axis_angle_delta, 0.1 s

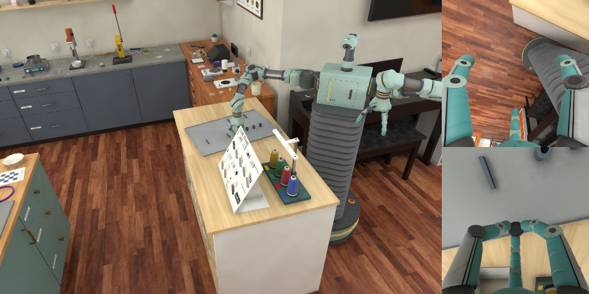R 291 -594 62, 0 0 -100, -8 100 0, 21, tips 0 -17 146, 16 10 146, -16 10 146. L 404 205 377, 0 0 -100, 0 -100 0, 142, tips 0 82 147, 71 -41 147, -71 -41 147. Base. Camera 1945 140 1232, -73 -38 -57, -43 90 -5

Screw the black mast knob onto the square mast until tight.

right position: 0.7 1.4 6.1; rotation: 0.01 0.01 1.00 7.8; gripper: 0.6; thumb: 0.0 1.5 -0.7; index: -1.8 -1.1 -1.1; middle: 1.9 -1.1 -1.1
left position: 0.0 0.0 0.0; rotation: -1.00 -0.03 0.08 0.1
base: 0.0 0.0 0.0
